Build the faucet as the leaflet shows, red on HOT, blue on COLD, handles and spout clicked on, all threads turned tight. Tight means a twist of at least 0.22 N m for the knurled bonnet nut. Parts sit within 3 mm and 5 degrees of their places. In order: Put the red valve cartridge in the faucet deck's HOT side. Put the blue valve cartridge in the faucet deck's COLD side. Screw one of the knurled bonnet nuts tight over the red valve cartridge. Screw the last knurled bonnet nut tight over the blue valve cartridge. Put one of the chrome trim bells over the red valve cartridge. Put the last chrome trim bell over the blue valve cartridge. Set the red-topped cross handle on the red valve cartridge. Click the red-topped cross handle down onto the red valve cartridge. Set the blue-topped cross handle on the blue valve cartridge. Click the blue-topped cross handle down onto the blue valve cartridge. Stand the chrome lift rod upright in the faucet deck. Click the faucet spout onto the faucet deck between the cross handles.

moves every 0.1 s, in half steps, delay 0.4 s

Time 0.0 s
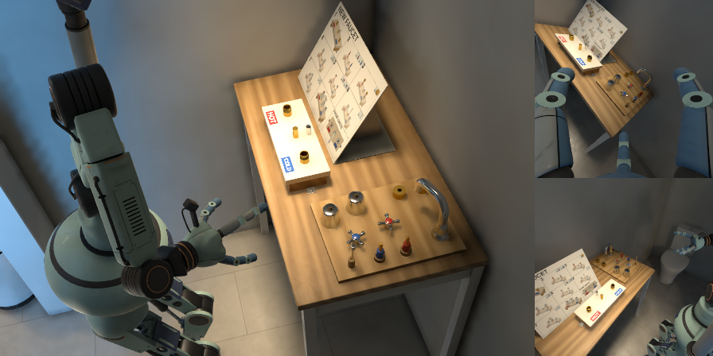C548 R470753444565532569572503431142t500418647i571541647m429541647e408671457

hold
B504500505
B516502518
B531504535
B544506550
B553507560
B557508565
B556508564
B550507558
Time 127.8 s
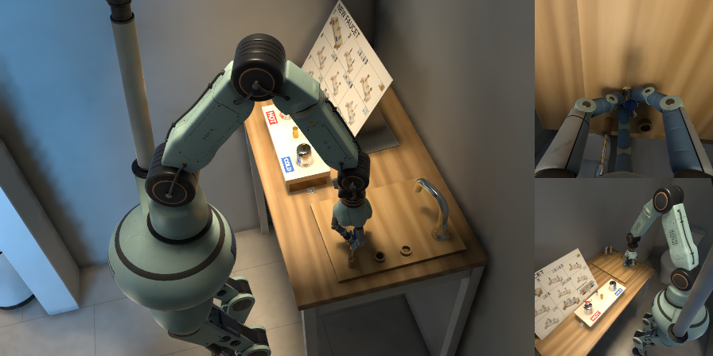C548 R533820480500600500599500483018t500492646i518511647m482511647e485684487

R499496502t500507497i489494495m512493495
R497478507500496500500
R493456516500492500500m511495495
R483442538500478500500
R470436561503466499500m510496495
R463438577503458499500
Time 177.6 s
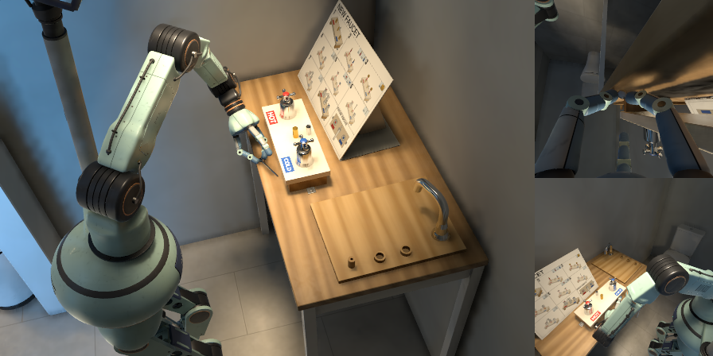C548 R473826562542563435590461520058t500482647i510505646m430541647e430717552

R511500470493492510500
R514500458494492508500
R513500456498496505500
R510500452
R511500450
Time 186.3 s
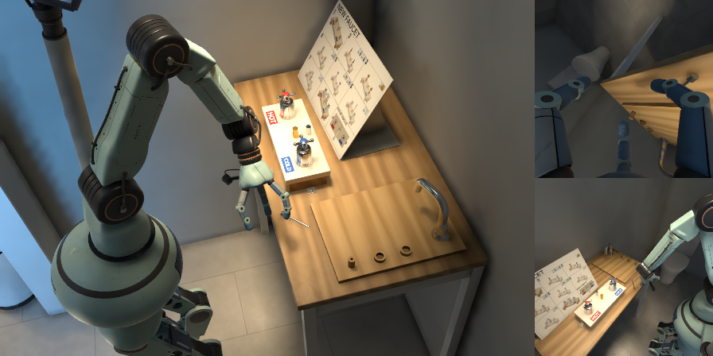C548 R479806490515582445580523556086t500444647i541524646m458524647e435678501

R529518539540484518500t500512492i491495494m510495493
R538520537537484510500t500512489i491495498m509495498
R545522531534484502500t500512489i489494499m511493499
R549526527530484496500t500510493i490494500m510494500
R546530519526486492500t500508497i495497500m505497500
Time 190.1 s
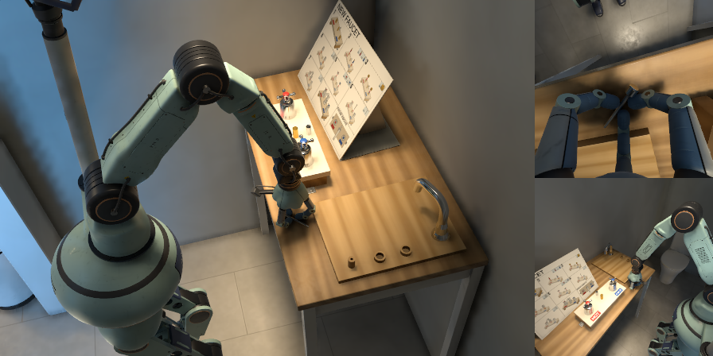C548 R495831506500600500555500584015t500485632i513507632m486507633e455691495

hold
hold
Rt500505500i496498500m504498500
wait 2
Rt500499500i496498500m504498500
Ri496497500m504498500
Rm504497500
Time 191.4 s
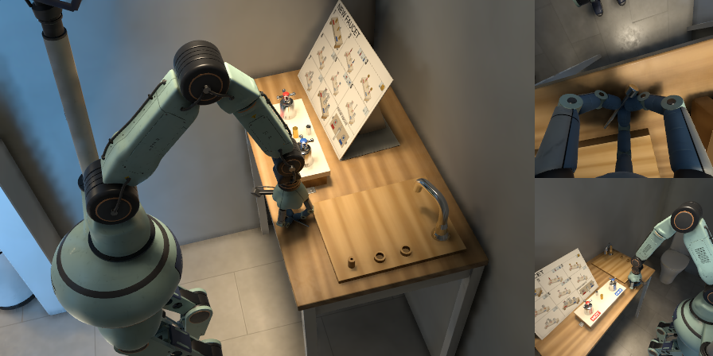C548 R495831506500600500555500584005t500486633i507505633m492505633e455692495

R500490500t500505498i495497497m505497497
R500484500
R500482500
R500482500
R500482500
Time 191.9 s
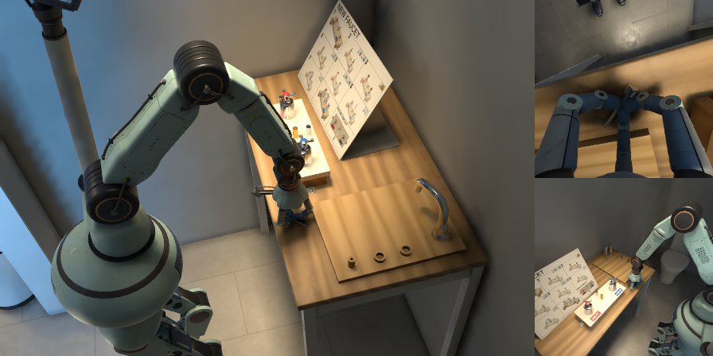C548 R495831506500600500555500584003t500487633i507504632m493504632e455691495

R500482500
R500480500
R500486500
R500494500
hold
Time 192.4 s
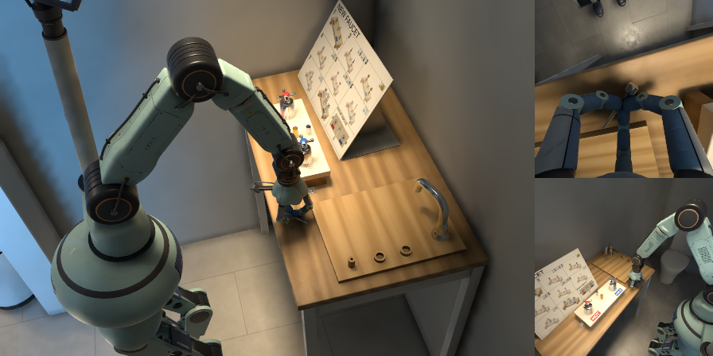C548 R495826506500600500555500584002t500488632i506504633m493504633e451688494

hold
hold
R500482500
R500464500
R498452499
R496446498499496502500
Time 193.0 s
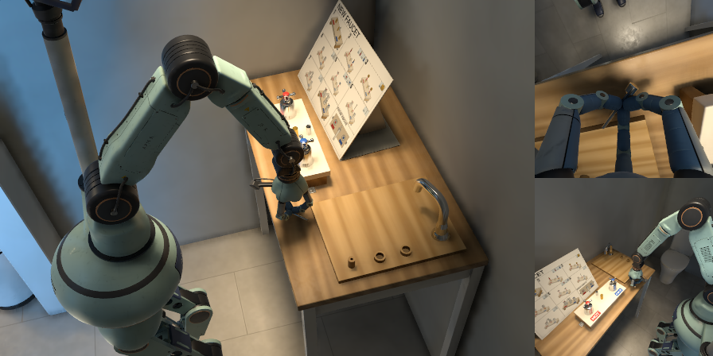C548 R495823506500600500555500584002t500488632i506504633m493504633e450687494

R489434495493484506500
R480424491487470510500
R472426483481456513500
R469432475477446516500
R471442472474440519500
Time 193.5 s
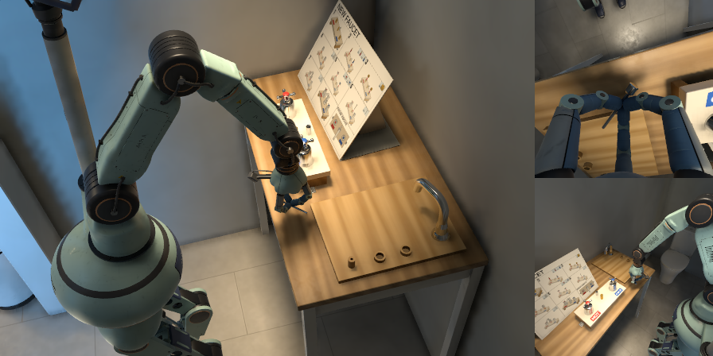C548 R494812505499600499553501585002t500488632i506504633m493504633e441680491

R476452470472440518500
R485458469472440518500
R492462468470440517500
R502468470468440517500
R508472473468440517500
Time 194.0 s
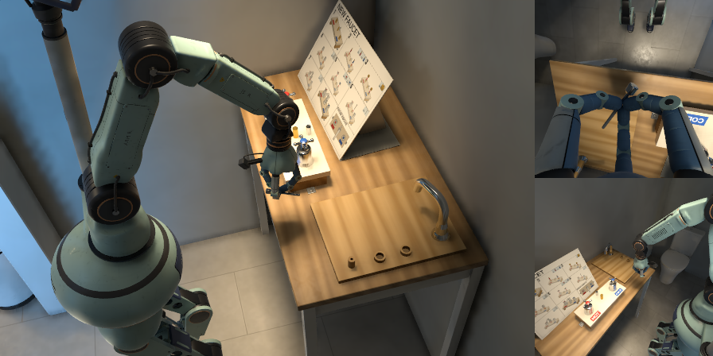C548 R486793499492597477508524597002t500488632i506504633m493504633e430674491

R515474476468442517500
R522476481467442514500
R530478487468442512500
R536480494466442511500
R541482501465442510500
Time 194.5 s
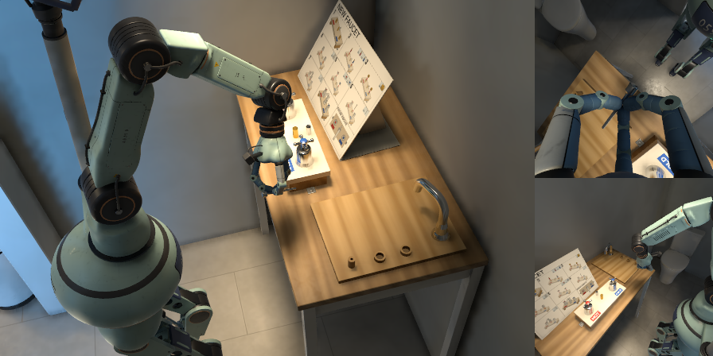C548 R486783490499585448451545575002t500488632i506504633m493504633e428673493

R544484509465442509500
R548486519466442507500
R549488528464442506500
R550490540463442503500
R551492552464442502500
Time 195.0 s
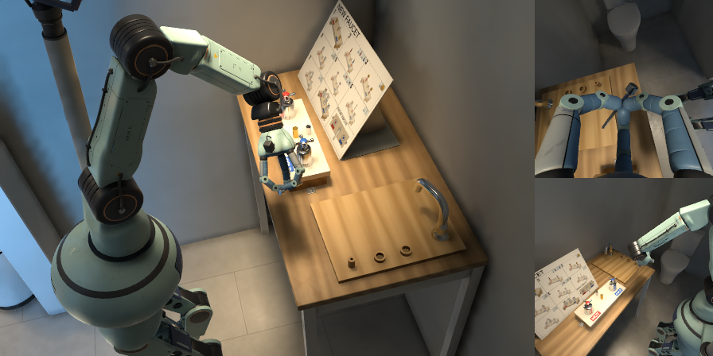C548 R496777487524566429418553521002t500488632i506504633m493504633e429675498

R548494563465442500500
R543496570466444498500
R536498575469446497500
R531500582470448493500
R522502582473452492500
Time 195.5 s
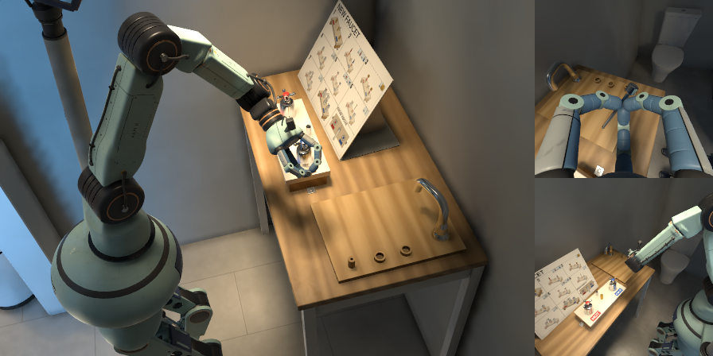C548 R511773498560544433421546459002t500488632i506504633m493504633e432678505

R515504584475454491500
R508506585476456489500
R504508585478458490500
R499510585480460491500
R493512584481462489500
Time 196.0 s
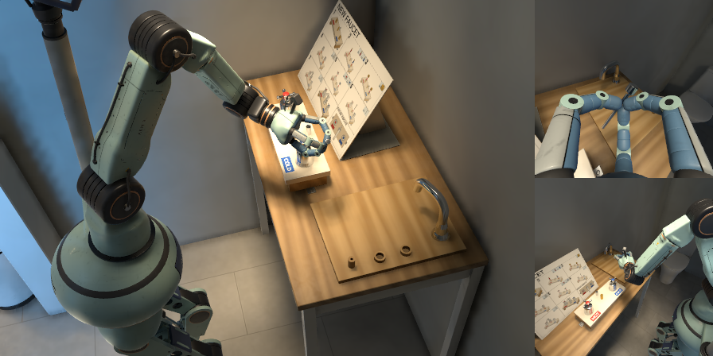C548 R521772521588524459453529417002t500488632i506504633m493504633e435683513

R487516584483462488500
R480518583486462487500
R476524579486464487500
R475530576486466487500
R473540569490470489500
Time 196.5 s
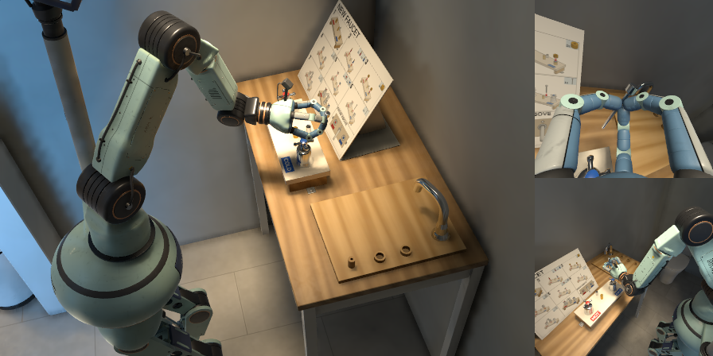C548 R521774545599510492490513401002t500488632i506504633m493504633e438690522

R473548560492474490500
R479548541494482493500
R488544521497490497500
R495526506
R500508500500498500500
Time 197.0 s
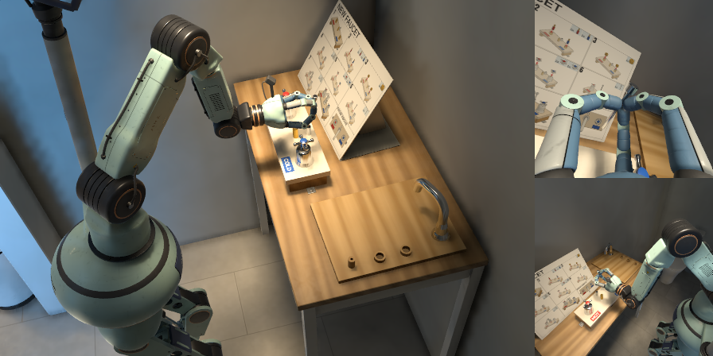C548 R514783567598500522522500402002t500488632i506504633m493504633e442701533

R501500498500498500500
hold
hold
R500500500
hold
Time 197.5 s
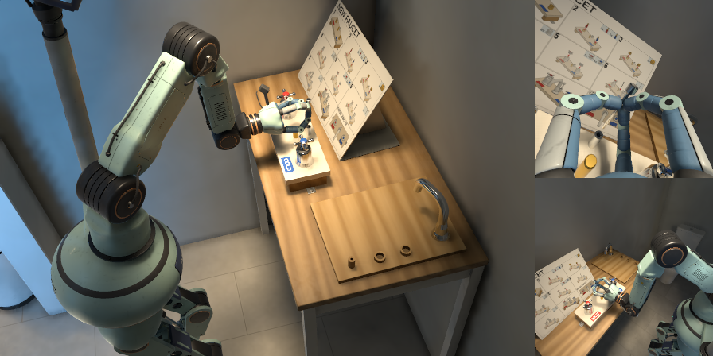C548 R511790572596497529528497404002t500488632i506504633m493504633e444707536

R497504501
R497510501
R497512501
R498512499
R500510500
R500508500
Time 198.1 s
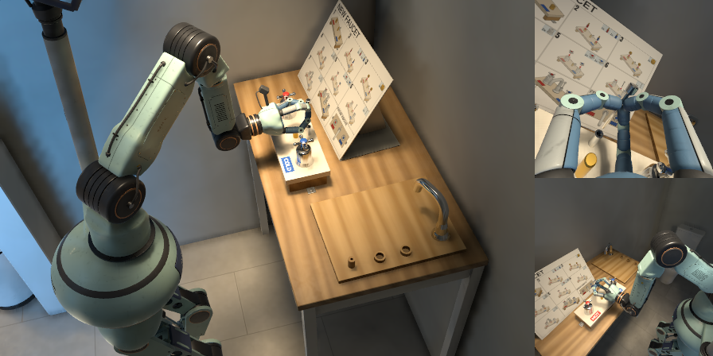C548 R511791572596497529529497404002t500488632i506504633m493504633e444708536

hold
hold
hold
R500502500
R500506500
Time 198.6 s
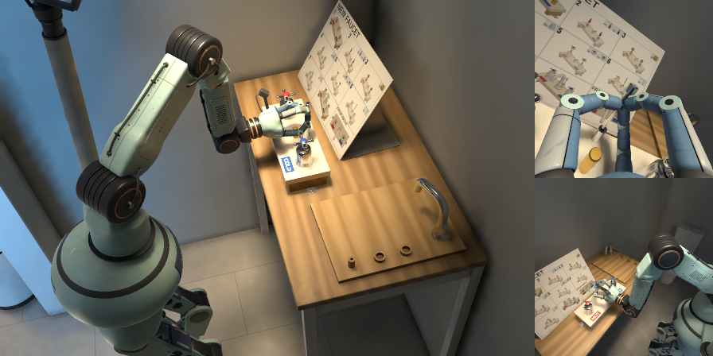C548 R511793572596497529529497404002t500488632i506504633m493504633e445710538

R500508500
R500508500
R500508500
R500508500
hold
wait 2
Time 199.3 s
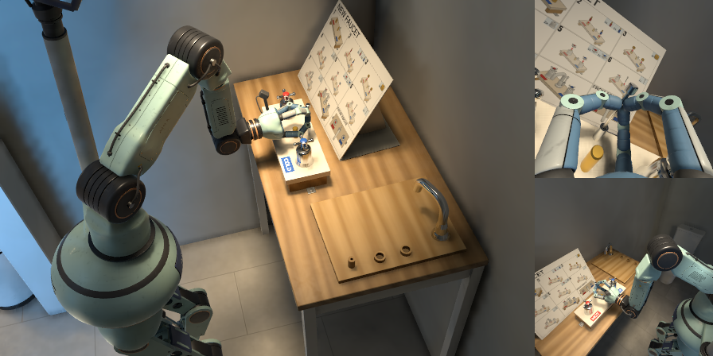C548 R511795572596497529529497404002t500488632i506504633m493504633e446711538

R500508500
R500514500
R500516500
R500516500
R500516500
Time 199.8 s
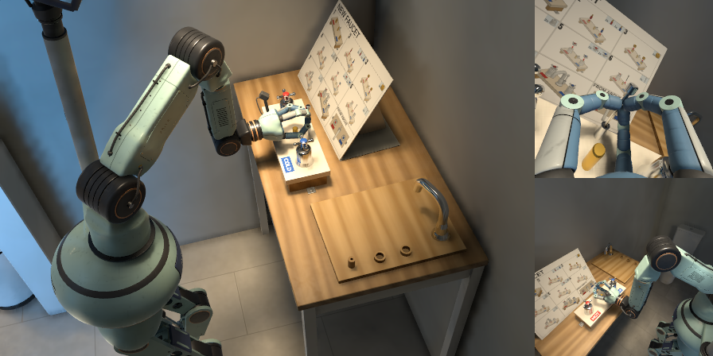C548 R511796572596497529529497404002t500488632i506504633m493504633e446712539

R500514500
R500510500
hold
hold
hold
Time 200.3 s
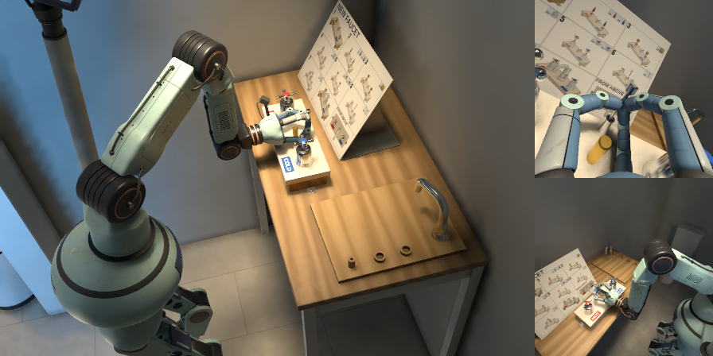C548 R511801572596497529529497404002t500488632i506504633m493504633e447716541

Rt500502498i497497496m504498496
Rt500500499i501500498m500500498
Rt500498500i505502499m496503499
Rt500497501i506503500m494504500
Rt500497501i507503501m494504501
Ri504502501m496502501
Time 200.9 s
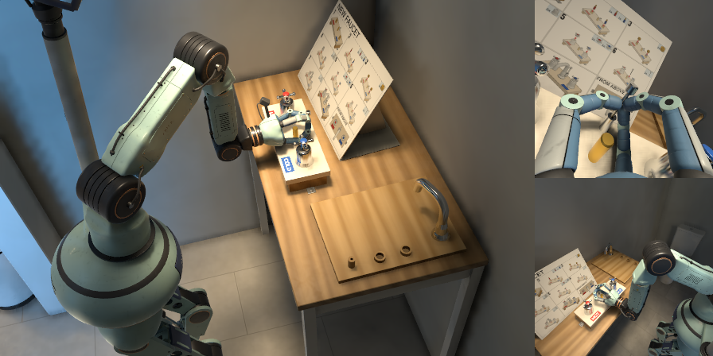C548 R511801572596497529529497404003t500488632i507504633m493504633e447717541

hold
hold
R493500497
R481498494
R475494493
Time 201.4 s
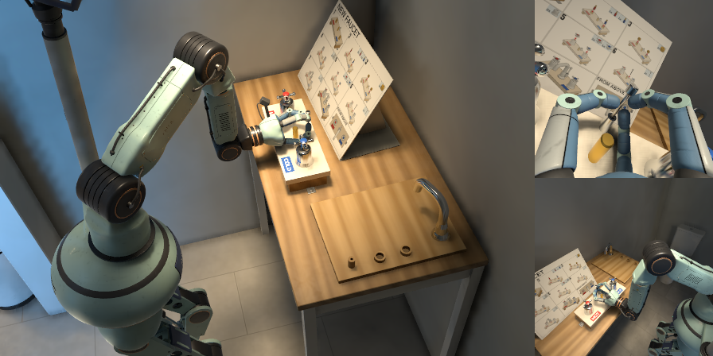C548 R511801572596497529529497404014t500485633i513507633m488508633e447717541

R475488493
R480470495
R490448498
R496432498
R497424497
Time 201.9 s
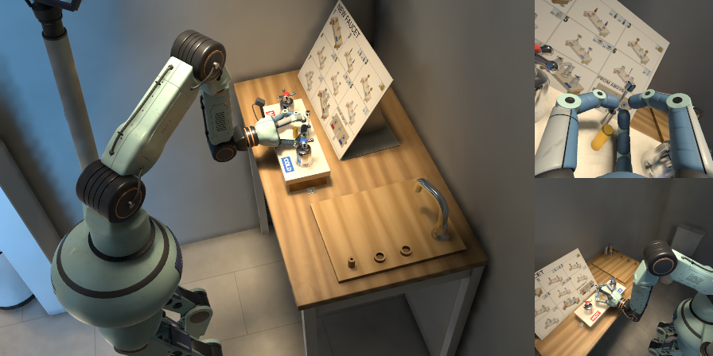C548 R506800570596498529529497404015t500485633i513507633m487508633e445715541

R498430499
R498446499
R500466500
hold
hold
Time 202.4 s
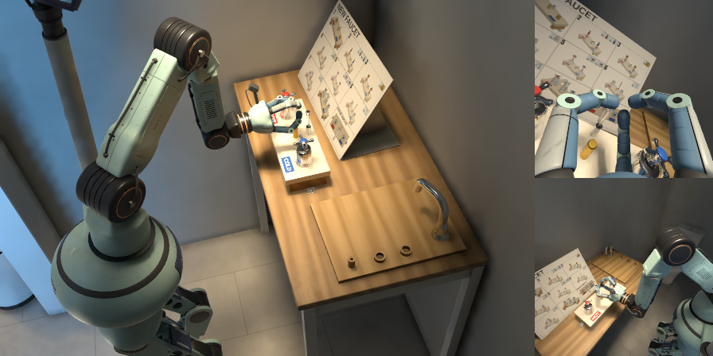C548 R504784569596498529529497404015t500485633i513507633m487508633e440702535

R500500500
hold
Rt500498502i502501502m498501502
Rt500484511i514508511m486508511
Rt500462517i535521517m465520517
Rt500442512i546527513m454527513
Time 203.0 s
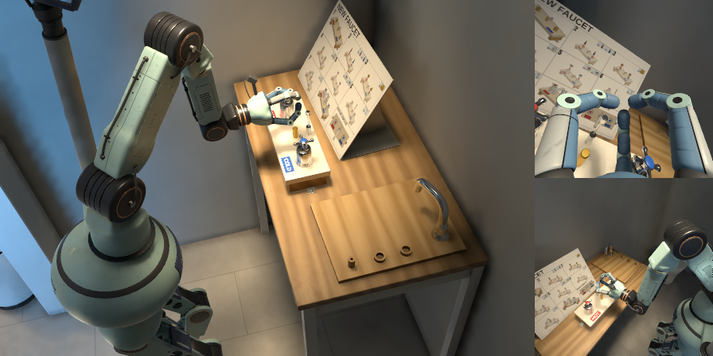C548 R504778569596498529529497404015t500485633i513507633m487508633e437695531

Rt500450503i542525504m458525504
Rt500468497i529517497m471517497
Rt500487497
Rm493504498
hold
